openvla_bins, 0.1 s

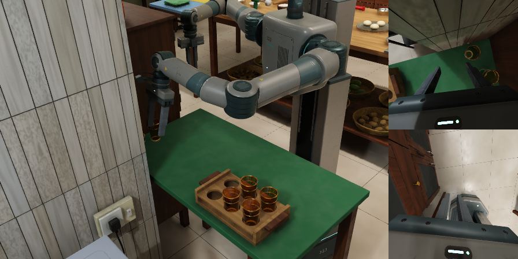R -8 -330 2032, 7 85 52, 90 -27 33, 22. L -147 -6 1467, -14 91 39, -56 -40 72, 79. Base. Camera 1648, -7 -85 -52

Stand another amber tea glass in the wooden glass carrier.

128 128 128 128 128 128 44 117 127 136 129 125 126 158 128 128 128
